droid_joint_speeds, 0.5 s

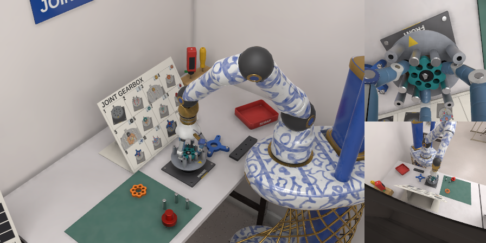R joints -28 36 -56 125 45 43 -47, 408 -118 79, 0 0 -100, 98 -19 0, 51, tips 0 -35 146, 28 18 146, -27 16 146. Torso joints 580. Base. Camera 663 1025 1148, -16 -77 -62, -98 20 0

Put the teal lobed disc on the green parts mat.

[-0.09, -0.09, -0.12, -0.02, -0.13, 0.09, 0.10, 0.75, 0.000, 0.000, 0.000, 0.001, -0.002, 0.000, 0.000, 0.000, 0.000, 0.000, 0.000, 0.000, 0.000]
